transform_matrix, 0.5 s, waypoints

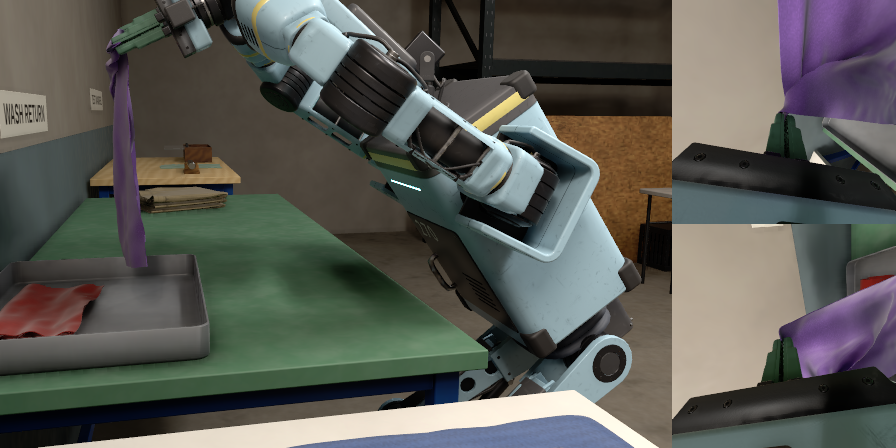R 683 -70 475, 90 0 -44, -44 0 -90, 2. L 678 131 437, 90 -1 -44, -44 0 -90, 3. Base. Camera 598 1191 339, -23 -96 -17, -97 23 1
right matrix: -0.005 -0.441 0.898 0.683 -1.000 0.003 -0.004 -0.070 -0.001 -0.898 -0.441 0.475; gripper: 0.002
left matrix: -0.006 -0.443 0.897 0.678 -1.000 0.000 -0.007 0.131 0.003 -0.897 -0.443 0.437; gripper: 0.003
base: 0.000 0.000 0.000

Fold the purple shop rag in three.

right matrix: -0.005 -0.440 0.898 0.683 -1.000 0.003 -0.004 -0.070 -0.001 -0.898 -0.440 0.475
left matrix: -0.006 -0.442 0.897 0.678 -1.000 0.000 -0.006 0.131 0.003 -0.897 -0.442 0.437; gripper: 0.002
base: -0.003 -0.015 0.000
